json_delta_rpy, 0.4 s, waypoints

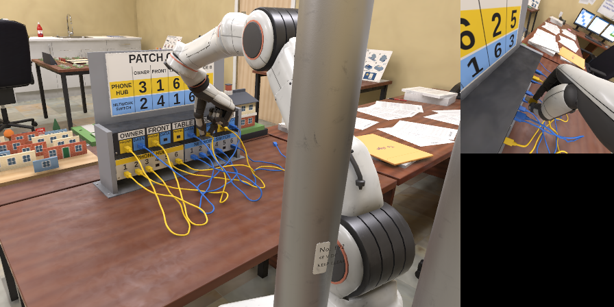R 807 60 156, 22 10 -97, 39 -92 -1, 0, tips 24 52 177, 23 82 178, 10 64 89, -14 62 79, -32 60 72. Base. Camera -305 305 508, 90 -26 -36, -27 -96 2

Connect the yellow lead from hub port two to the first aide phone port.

{"arm": {"position": {"x": 0.0, "y": 1.0, "z": 1.9}, "rotation": {"roll": 0.0, "pitch": 0.1, "yaw": 2.0}, "thumb": {"thumb_x": 1.8, "thumb_y": 9.2, "thumb_z": -3.1}, "index": {"index_x": 0.7, "index_y": -8.6, "index_z": -3.3}, "middle": {"middle_x": -0.1, "middle_y": 0.0, "middle_z": 0.1}, "ring": {"ring_x": -0.2, "ring_y": 0.2, "ring_z": -0.2}, "little": {"little_x": 0.6, "little_y": -0.1, "little_z": 0.1}}, "base": {"forward": -0.1, "left": -0.1, "turn_left": 0.0}}
